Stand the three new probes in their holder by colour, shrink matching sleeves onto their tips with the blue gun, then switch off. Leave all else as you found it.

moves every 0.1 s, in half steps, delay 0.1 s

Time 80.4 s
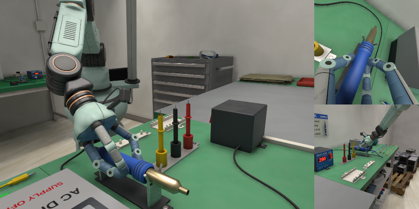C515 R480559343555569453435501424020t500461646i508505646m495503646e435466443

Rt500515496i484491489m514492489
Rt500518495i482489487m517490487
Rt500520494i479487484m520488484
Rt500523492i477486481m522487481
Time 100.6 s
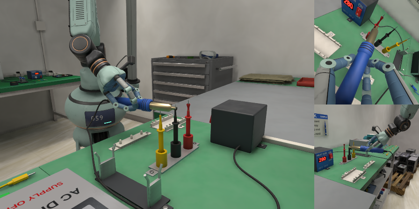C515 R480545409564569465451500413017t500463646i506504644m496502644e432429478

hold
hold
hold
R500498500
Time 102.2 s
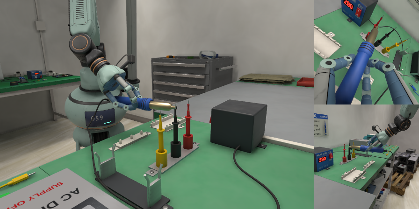C515 R480544409564569465451500413017t500463646i506504644m496502644e432428478

hold
R501498502
R500496504
R499496503
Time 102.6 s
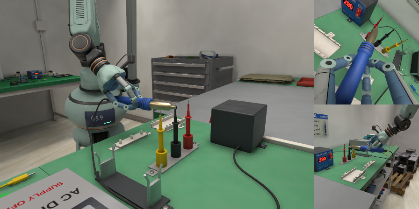C515 R480544409564568465451500413017t500463646i506504644m496502644e432428479

R500496500
R500496500
R500496500
R500496500
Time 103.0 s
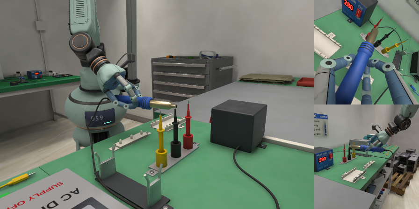C515 R480543409564569465451500413017t500463646i506504644m496502644e432428479

R500496500
hold
hold
hold
R492500492
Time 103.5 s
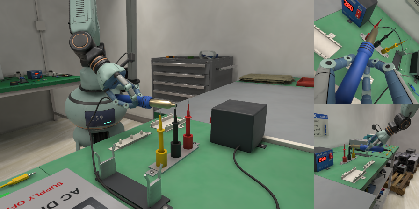C515 R480543409564568465451500413017t500463646i506504644m496502644e432428480

R481500482
R466502467500502500500
R454506452500504500500
R444506439500506500500
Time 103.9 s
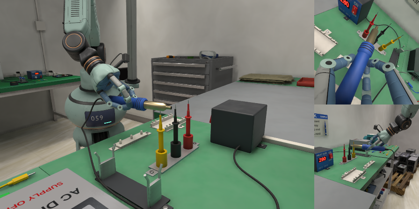C515 R474543404563568464451500413017t500463646i506504644m496502644e430429477

R439506433500506500500
R435506430500506500500
R440508430500506500500
R455506424500508500500
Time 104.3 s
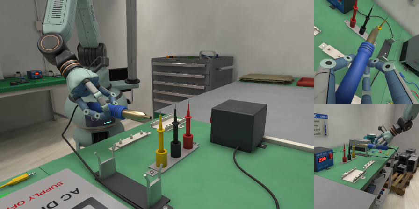C515 R461545389562568462447501415017t500463646i506504644m496502644e426434469

R473506416501508502500
R506504417501506502500
R537504419500506500500
R558502421498508501500
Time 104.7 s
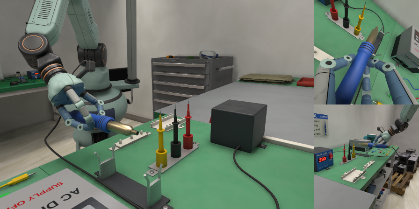C515 R458546371560569460444501417017t500463646i506504644m496502644e423441460

R564500425498508501500
R568500425500506500500
R566502426499506498500
R564506430497506499500
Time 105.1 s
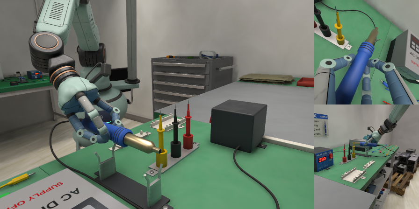C515 R471547354558569457440501420017t500463646i506503644m496502644e429451452

R557510439498506501500
R541524459
R522536480
R510538493499500498500
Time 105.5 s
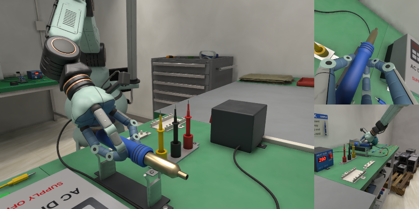C515 R481552342556570455437500422017t500463646i506503644m496501644e434462445

R504532498
R500528500
R500522500
R500514500
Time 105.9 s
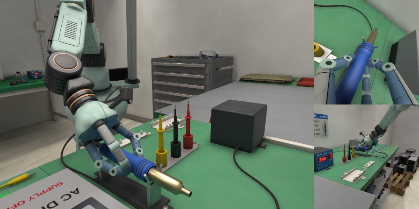C515 R481558342557569455437501422016t500463646i506503644m496502644e435467443

hold
hold
hold
hold
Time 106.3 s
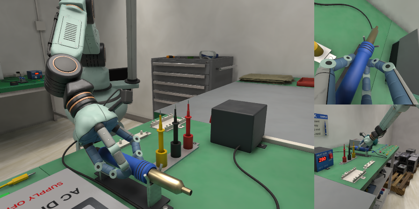C515 R481559342557569455438501422016t500463646i506503644m496502644e435468442

R500500500
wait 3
R500500500
hold
hold
Ri475485478m528483471
Ri477485478m526483471
Rt500515496i487491489m515490486
Rt500501500i501499500m499499499
Rt500498500i504501501m495501501
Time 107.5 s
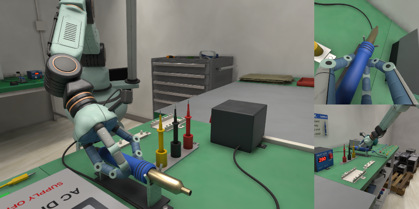C515 R481559342557569455437501422017t500462646i507503643m496501643e435468442

Rt500496500i506502501m493501501
Rt500492500i515507501m485507501
Rt500478499i537520501m465520501
Rt500478500i537521501m465521502
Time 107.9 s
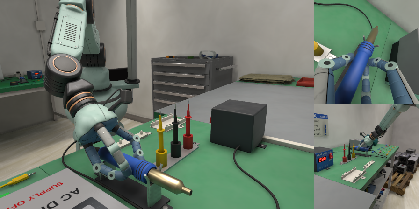C515 R481559342557569455437501422029t500458646i512506644m489503644e435468442

Rt500488500i525515501m474517501
Rt500501500i510507500
Rt500508500
Rt500509500i499500500
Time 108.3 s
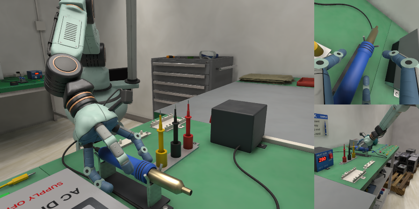C515 R481559342557569455437501422092t500439646i545525646m456524646e435468442

Rt500507500
Ri499500500
Rm501500500
hold
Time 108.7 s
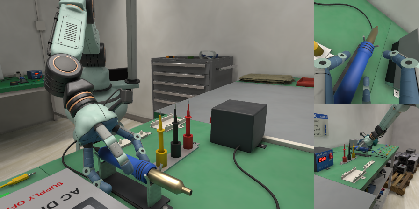C515 R481559342557569455437501422087t500449646i545525646m455525646e435468442

hold
R499490503t500511500i490495500m510495500
R499474503502500499500t500512500i489494500m511494500
R496450506t500512500i490494500m511494500
R493432509t500512500i490494500m510494500
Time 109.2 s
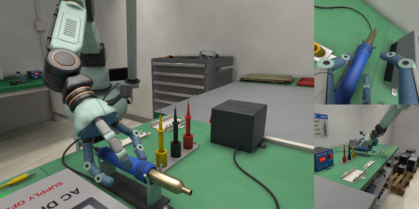C515 R481555342557569455437501422068t500459647i537521646m464521646e435466443

R496426526502504506500t500512500i490494500m510494500
R502432547505510511500t500512500i490494500m510494500
R512458573506514515500t500505500i490494500m509495500
R517486593506518519500t500505500i496498500m504498500
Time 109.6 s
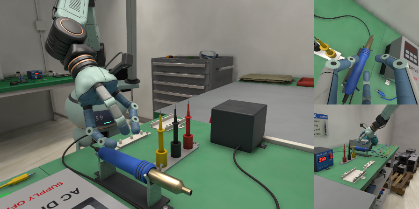C515 R481541350551573454433499425042t500473647i526515647m475514646e435453451

R523502601504518520500t500503500i496498500m504498500
R528508603501516517500t500506498i494497497m506496497
R534516601495512515500t500501500i498499500m502499500
R541524598494508511500t500506498i493496497m507496497
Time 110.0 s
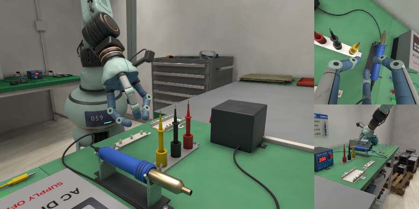C515 R486541371535579450425491434029t500477646i520512645m481511645e440439466

R550530592492502508500t500498501i502501501m498502501
R555534583490500502500t500504499i495497499m505497499
R558540580488498498500t500497501i503502502m497502502
R561540576489494494500t500498501
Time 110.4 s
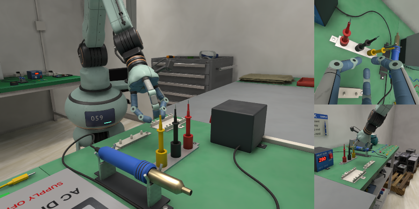C515 R497547391530576443424483437025t500479646i517510645m483510645e446434475

R568538573490490487500
R573538569490490482500
R575534564493490479500i501500500
R578532560495488474500
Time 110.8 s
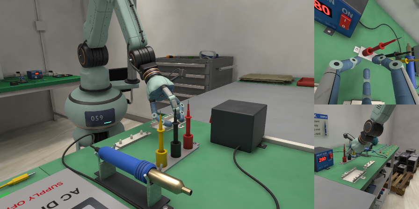C515 R512555406541568439427485434030t500477647i520512647m480511646e454437476

R576528552496486471500
R567522541499488472500
R551516528500490478500
R530508515501494487500
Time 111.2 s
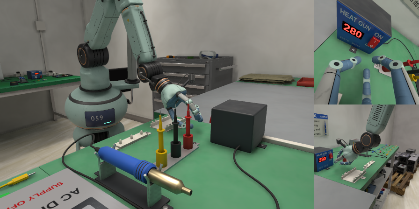C515 R529561416558557442431497428031t500477647i520512647m480512646e463444473

R511504506
R503500501
R500500500
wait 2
R506500493
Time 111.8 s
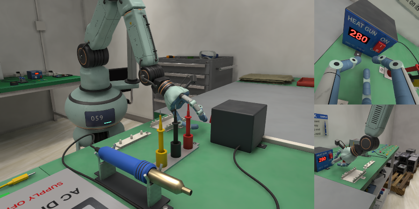C515 R531561418562555443432500427031t500477647i520512647m480512646e465446473

R514500487
R521502482
R524502479
R522502480
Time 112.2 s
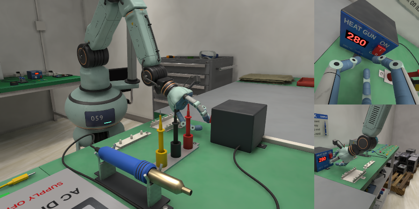C515 R535562415562555443432500427031t500477647i520512647m480512646e466447472

R518504486
R516506487
R514504487i505501502
R513500490i508501503
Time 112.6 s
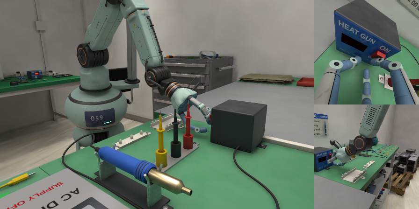C515 R537562412562554443432500427026t500477647i513511644m480512646e468450471

Ri511501504
Ri514502504
R508502492i515502505
R502500499i517502505
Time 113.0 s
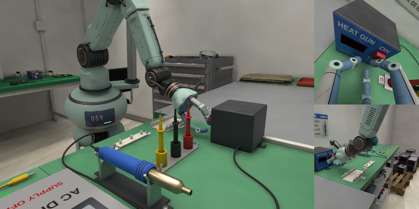C515 R538562412562554442432500427026t500477647i512512644m480512646e468450471

R492498508i518502505
R474488520i519502504
R459476532i517501503
R459458532i505500501
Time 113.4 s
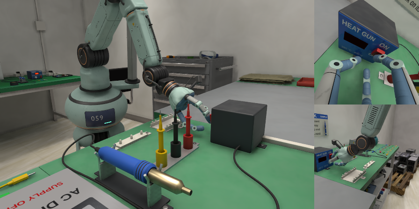C515 R534561415562554443432500427035t500477647i528513649m480512646e467448472

R468438527i493499498
R474430522i490499498
R479430518i491499498
R486448513
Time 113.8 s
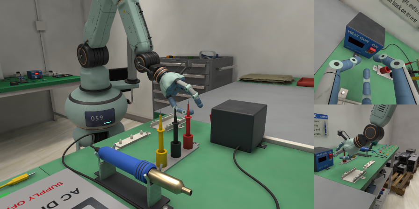C515 R527547421562554443432500427033t500477647i524512647m480512646e458437479

R492470508
R496488502
R498496501
hold
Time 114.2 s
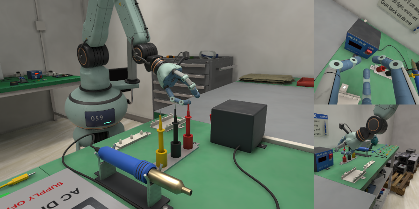C515 R526541422562555443432500426031t500477647i521512647m480512646e453431484

R500500500
Rt500494500i504503500m494503500
Rt500482500i515509500m484509500
Rt500472500i524514500m475514500
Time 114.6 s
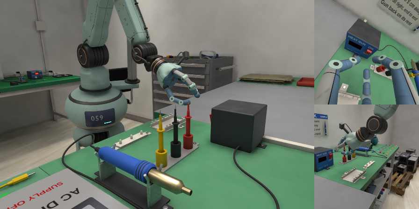C515 R525541422562555443432500426036t500474647i522513647m478513646e453431484

hold
hold
hold
hold
